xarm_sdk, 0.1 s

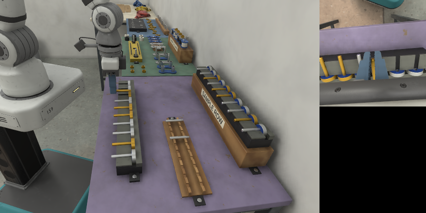R 379 35 65, 0 0 -100, -39 92 0, 7. Camera 653 -493 404, -17 81 -57, 97 25 7
arm.set_servo_cartesian([378.7, 35.1, 65.5, -179.9, -0.3, -156.9])
arm.set_gripper_position(52)

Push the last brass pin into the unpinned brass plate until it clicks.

arm.set_servo_cartesian([365.6, 40.1, 62.3, -180.2, -0.6, -156.9])
arm.set_gripper_position(0)
